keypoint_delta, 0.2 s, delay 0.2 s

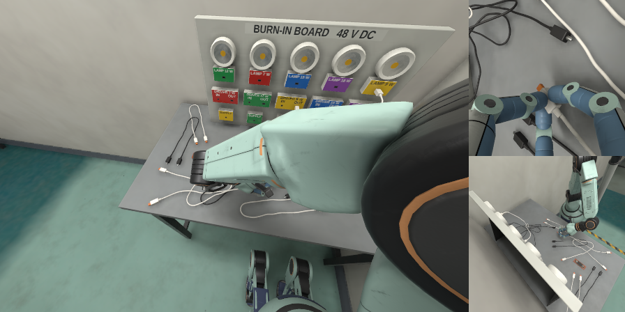R 111 479 251, 69 68 25, -65 73 -21, 6, tips 0 -8 141, 13 3 144, -12 3 144. Base. Head 10 54. Camera 1324, 0 80 59, 100 0 0

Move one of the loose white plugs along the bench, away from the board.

R501525497500504488507495492t500504498i483495491m517496490 B500500500
